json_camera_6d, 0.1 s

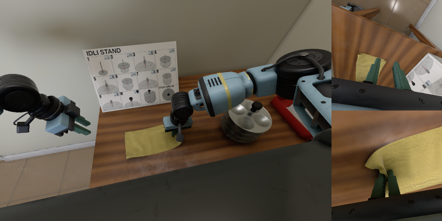R 42 107 604, -6 60 80, -97 14 -17, 8. L -291 63 474, 24 50 83, -35 -76 55, 29. Base. Camera 562, 0 -60 -80
{"right": {"position": [0.042, 0.107, 0.604], "rotation": [0.216, 0.788, -0.577, -0.975, 0.140, -0.174], "gripper": 0.008}, "left": {"position": [-0.291, 0.063, 0.474], "rotation": [-0.905, 0.425, 0.009, -0.350, -0.757, 0.552], "gripper": 0.029}, "base": [0.000, 0.000, 0.000]}

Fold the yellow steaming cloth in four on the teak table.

{"right": {"position": [0.040, 0.110, 0.606], "rotation": [0.216, 0.784, -0.582, -0.974, 0.136, -0.179], "gripper": 0.005}, "left": {"position": [-0.291, 0.062, 0.475], "rotation": [-0.905, 0.425, 0.009, -0.350, -0.757, 0.552], "gripper": 0.029}, "base": [0.000, 0.000, 0.000]}
